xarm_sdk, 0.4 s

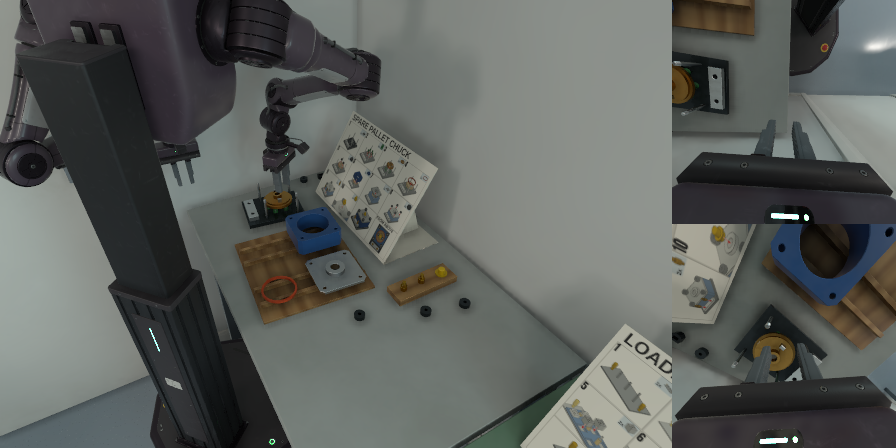R 387 -54 873, 0 0 -100, -100 5 0, 37. L 248 185 921, 0 -1 -100, -71 71 0, 23. Base. Camera -604 -623 1590, 73 29 -61, 36 -93 -2
right.set_servo_cartesian([386.5, -54.5, 872.6, -179.7, -0.2, -92.6])
right.set_gripper_position(283)
left.set_servo_cartesian([248.3, 184.6, 921.3, -179.8, -0.3, -135.1])
left.set_gripper_position(178)
base.move(0.0, 0.0, 0.0)

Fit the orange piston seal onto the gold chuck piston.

right.set_servo_cartesian([327.3, -134.9, 875.0, -180.2, -0.1, -87.7])
right.set_gripper_position(668)
left.set_servo_cartesian([247.9, 183.3, 921.8, -179.9, -0.2, -135.1])
